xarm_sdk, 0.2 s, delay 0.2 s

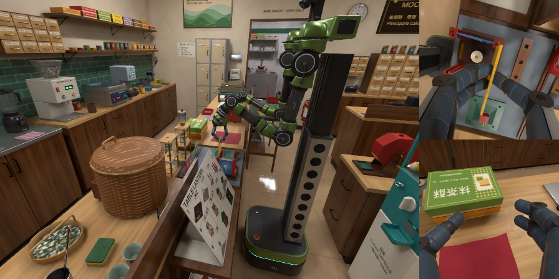R 571 -337 1139, 82 -24 -53, -20 -97 14, 65, tips 0 -42 145, 12 41 146, -12 41 146. L 461 224 1118, -10 21 -97, 98 17 -7, 0, tips 0 10 143, 12 -3 144, -12 -6 145. Base. Camera 298 1261 1611, 20 -88 -42, -97 -22 1
right.set_servo_cartesian([571.1, -337.1, 1138.8, 165.1, -57.0, 1.2])
right.set_gripper_position(441)
right.move_thumb(0.0, -41.6, 145.1)
right.move_index(11.5, 41.0, 146.4)
right.move_middle(-11.5, 41.0, 146.4)
left.set_servo_cartesian([460.9, 223.5, 1118.3, -176.0, -12.7, 98.7])
left.set_gripper_position(0)
left.move_thumb(0.0, 10.0, 143.4)
left.move_index(11.5, -2.5, 143.8)
left.move_middle(-11.5, -6.3, 145.5)
base.move(0.0, 0.0, 0.0)

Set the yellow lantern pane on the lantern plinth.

right.set_servo_cartesian([571.4, -337.0, 1138.7, 165.1, -57.0, 1.2])
right.set_gripper_position(444)
right.move_thumb(0.0, -41.8, 145.1)
right.move_index(11.5, 41.3, 146.4)
right.move_middle(-11.5, 41.3, 146.4)
left.set_servo_cartesian([461.1, 223.9, 1106.7, -176.1, -12.7, 98.6])
left.set_gripper_position(4)
left.move_thumb(0.0, -7.0, 135.4)
left.move_index(11.5, 14.3, 134.0)
left.move_middle(-11.5, 7.0, 139.2)
base.move(-0.1, 0.1, 0.0)
